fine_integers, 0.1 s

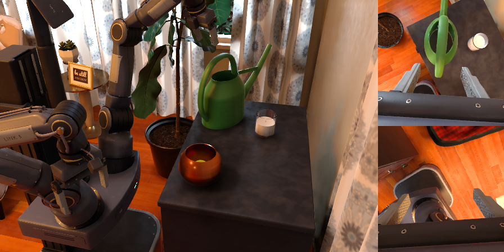R 219 -310 886, 0 0 -100, -42 -91 0, 110. L 401 321 1095, 22 35 -91, 85 -53 0, 70. Camera 633 -862 1494, -21 82 -54, 97 24 -1
21932,-31049,88641,30662,-6812,-16,11000,40072,32091,109527,-25266,-13996,-5392,6982

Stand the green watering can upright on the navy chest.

done
